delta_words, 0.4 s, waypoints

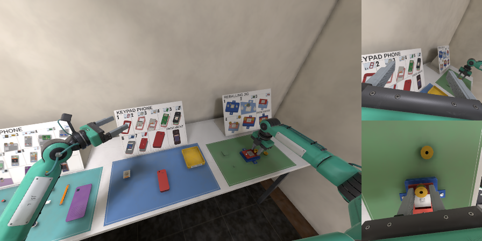R 471 658 520, 1 100 0, 36 -1 -93, 31. L -270 357 430, 63 7 77, 78 -14 -62, 110. Base. Camera 1524, 0 63 78, 100 0 0

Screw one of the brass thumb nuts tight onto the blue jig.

R right 1 up 1 ccw 42 L right 0 tipaway 0 B500500500
